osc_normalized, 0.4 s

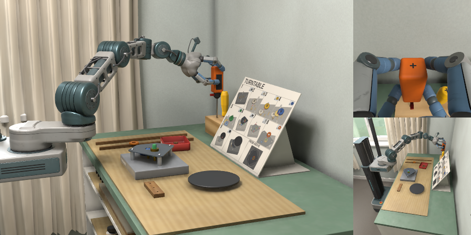R 840 259 255, 90 -4 -43, -33 -71 -62, 57, tips 0 -37 156, 40 0 157, 0 39 157, -38 0 156. Base. Camera -41 -1891 578, 30 93 -21, 95 -32 -2

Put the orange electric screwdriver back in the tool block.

[0.004, -0.001, -0.219, 0.000, 0.000, 0.000, 0.47, 0.000, 0.000, 0.000, 0.000, 0.000, 0.000, 0.000, 0.000, 0.000, 0.000, 0.000, 0.000, 0.000, 0.000, 0.000]
